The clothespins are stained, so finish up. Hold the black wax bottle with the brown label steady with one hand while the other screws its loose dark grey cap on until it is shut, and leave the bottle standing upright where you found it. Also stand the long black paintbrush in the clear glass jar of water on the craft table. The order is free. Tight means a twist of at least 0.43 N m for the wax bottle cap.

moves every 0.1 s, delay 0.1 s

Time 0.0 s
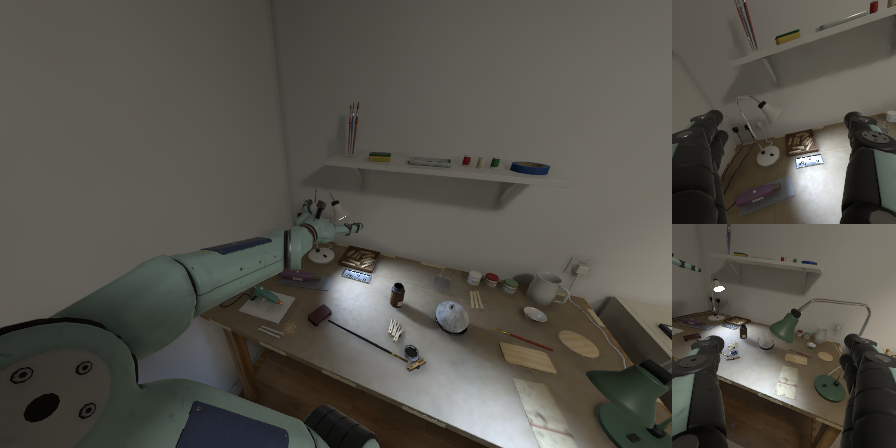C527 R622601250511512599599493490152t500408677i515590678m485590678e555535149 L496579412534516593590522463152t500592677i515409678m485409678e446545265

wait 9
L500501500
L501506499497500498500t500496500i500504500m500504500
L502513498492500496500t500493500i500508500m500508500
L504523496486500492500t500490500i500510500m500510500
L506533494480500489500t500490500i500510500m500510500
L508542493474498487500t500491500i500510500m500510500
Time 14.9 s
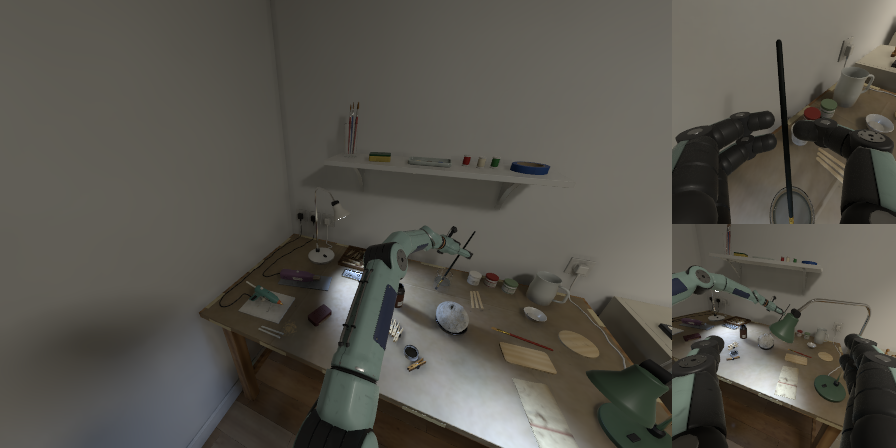C527 R622601250511512599599493490152t500408677i515590678m485590678e555535149 L645646466582544538542500409020t500522659i515480660m485480660e533595373

L499500500
L497498499t500504500i500496500m500496500
L493496497t500508500i500493500m500493500
L487492494t500510500i500490500m500490500
L482488491t500511501i500489500m500489500
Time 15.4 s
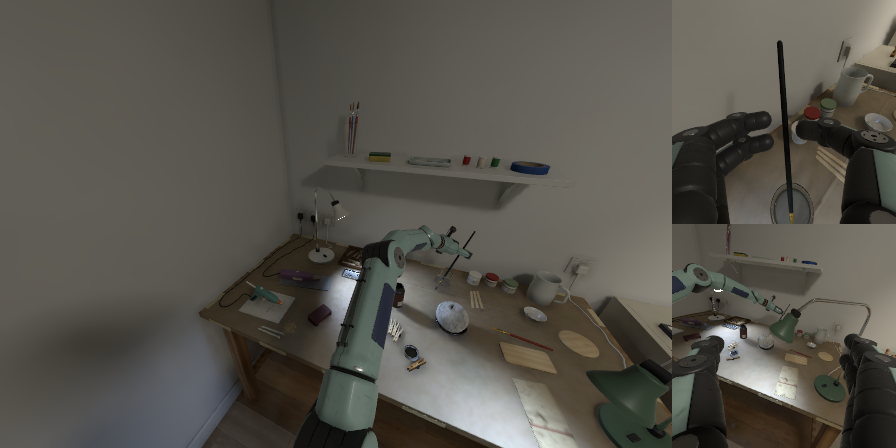C527 R622601250511512599599493490152t500408677i515590678m485590678e555535149 L643645465582544538542500409030t500527659i515475660m485475660e531594373

L476482488t500511506i500488506m500488506
L471477486t500510509i500490509m500490509
L468472485i500494507m500494507
L469470485i500497503m500497503
L474473487t500501501
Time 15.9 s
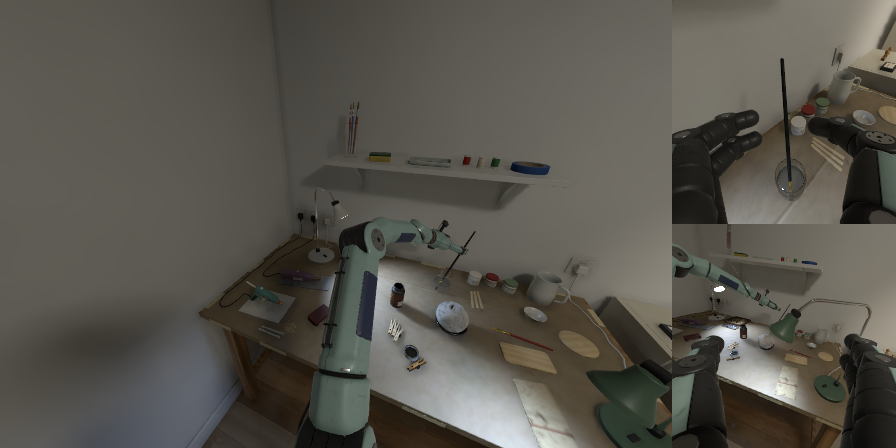C527 R622601250511512599599493490152t500408677i515590678m485590678e555535149 L629634458581543538542501409059t500542667i515460668m485460668e516579370

L480479490t500503502
L487488494t500500499
L493494497
L498497499
hold
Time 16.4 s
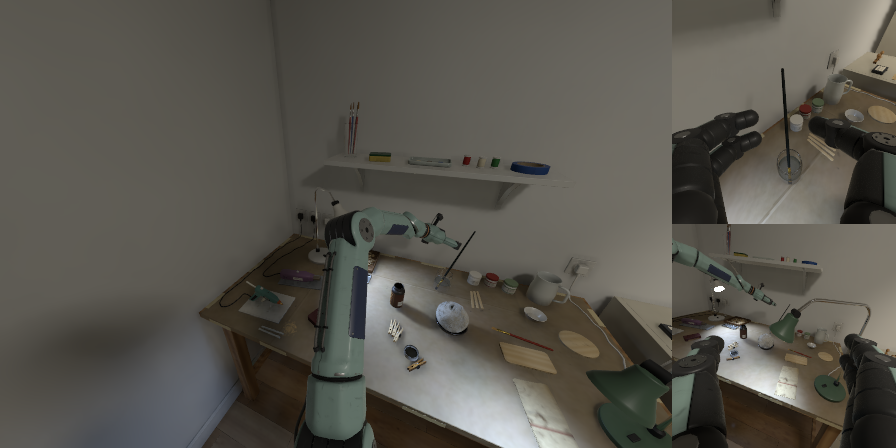C527 R622601250511512599599493490152t500408677i515590678m485590678e555535149 L621626454582544538542500409060t500542668i515459669m485459669e507569365

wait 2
Lt500503502i500498502m500498502
Lt500514508i500491506m500491506
Lt500532512i500475511m500475511
Lt500539508i500463509m500463509
Lt500532502i500466504m500466504
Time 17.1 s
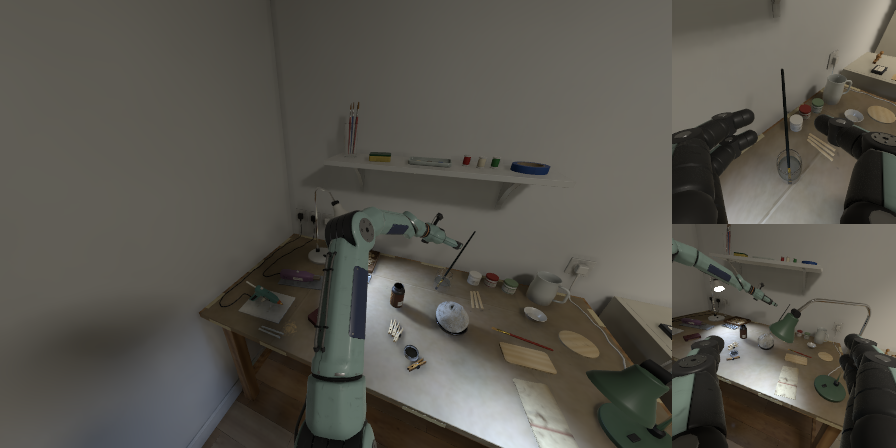C527 R622601250511512599599493490152t500408677i515590678m485590678e555535149 L621626454582544538542500409087t500557676i515448675m485448676e507569365

hold
Lt500508498i500488498m500488498
Lt500505498
hold
L498501497500501501500t500498499i500503499m500503499
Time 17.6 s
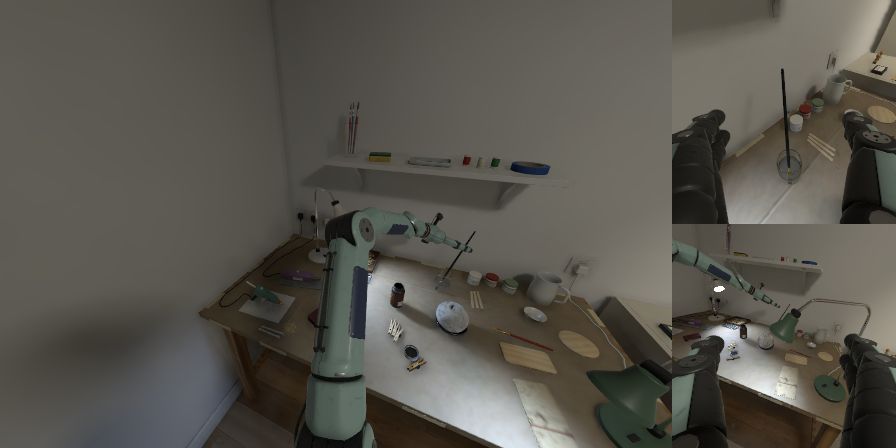C527 R622601250511512599599493490152t500408677i515590678m485590678e555535149 L621626454582544538542500409152t500590677i515412679m485412679e507569365

L495503492501502504500t500493500i500507499m500507499
L489506483503504508500t500490500i500510499m500510499
L483509473505506512500t500489500i500510500m500510500
Rt500503500i500497500m500497500 L476513464507508517500t500490500i500510500m500510500
Rt500507500i500493500m500493500 L471516458508511521500t500492500i500510500m500510500
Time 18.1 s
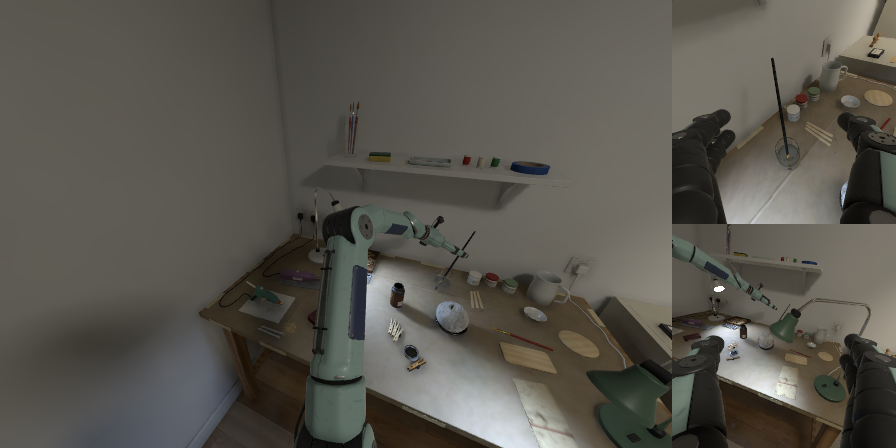C527 R622601250511512599599493490152t500408677i515590678m485590678e555535149 L616628447579551536536509407138t500581677i515421678m485421678e505563361

Rt500510500i500491500m500491500 L470518453507513522500t500494500i500511500m500511500
Rt500510500i500490500m500490500 L469519453506514522500t500494500i500511500m500511500
Rt500509500i500490500m500490500 L468519453506515522500t500494500i500511500m500511500
Rt500507499i500490499m500490499 L468519453505516522500t500493500i500511500m500511500
Rt500506499i500490499m500490499 L469519452504516522500t500492500i500511500m500511500
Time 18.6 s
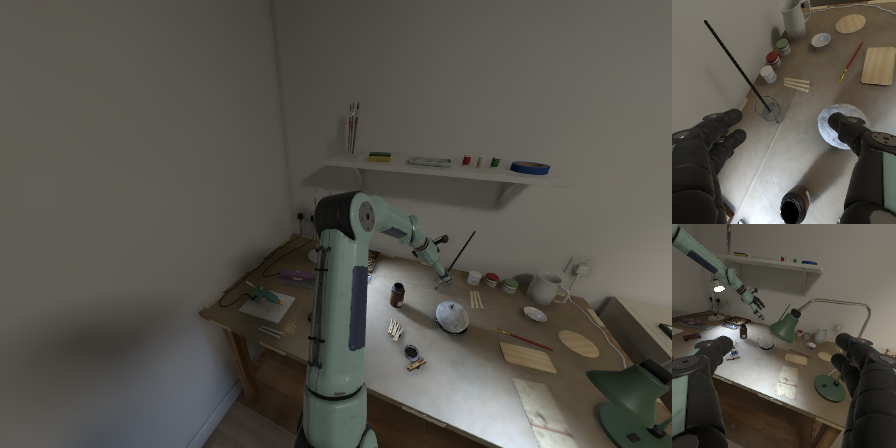C527 R622601250511512599599493490132t500422677i515576679m485576679e555535149 L600638424563573528507531405110t500570677i515437678m485437678e503549345

Rt500506500i500490500m500490500 L469519453503517522500t500491500i500512500m500512500
Rt500507500i500490500m500490500 L469519453502518521500t500491500i500511500m500511500
Rt500508500i500489500m500489500 L469519453501519520500t500491500i500505500m500505500
Rt500508500i500488500m500488500 L470521454501520520500t500491500i500504500m500504500
Rt500508500i500488500m500488500 L472524456500520520500t500491500
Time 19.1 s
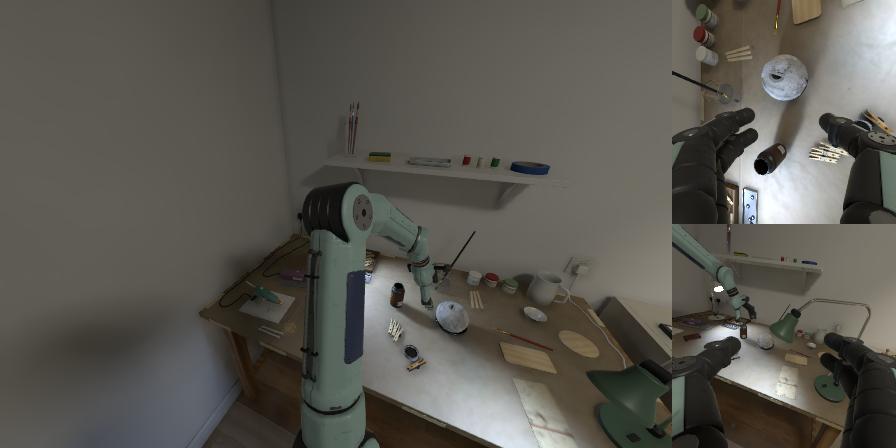C527 R622601250511512599599493490106t500432677i515560678m485560678e555535149 L583649398540590518465533412082t500557677i515453678m485453678e499541333

Rt500508500i500488500m500488500 L475529460498520519500t500501500i500501500m500501500
Rt500509500i500495500m500495500 L478536466496521518500t500498500i500504500m500504500
Rt500509500i500495500m500495500 L482542472496520517500i500501500m500501500
Rt500509500 L487543479496518515500t500495500
Rt500504500 L492536485496514512500t500495500
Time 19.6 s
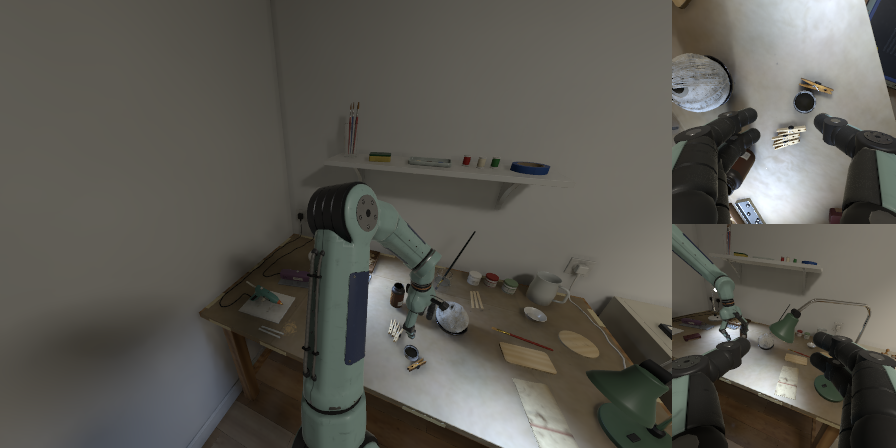C527 R622601250511512599599493490080t500445677i515547678m485547678e555535149 L569666378513599505428513432072t500551677i515456678m485456678e503542335

Rt500505500 L494526490497510508500t500497500i500502500m500502500
Rt500501500 L497516494498506505500i500499500m500499500
Rt500505500i500496500m500496500 Lt500499500
Rt500501500i500499500m500499500 L500501500i500499500m500499500
Rt500502500i500499500m500499500
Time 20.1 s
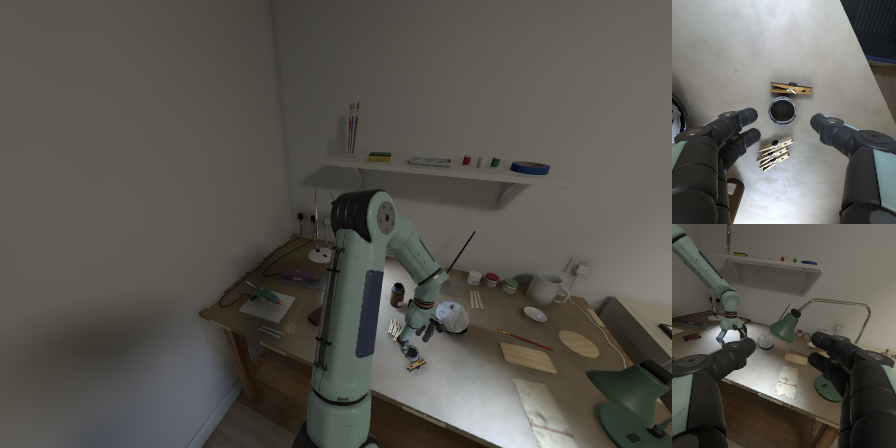C527 R622601250511512599599493490070t500451677i515544678m485544678e555535149 L566679373500600500417500445069t500547677i515456678m485456678e511547341

Rt500501500i500501500m500501500
L500500500
Ri500501500m500501500
L500502500t500496500i500503500m500503500
L500506500t500498499i500501500m500501500
L500513500t500493499i500505500m500505500
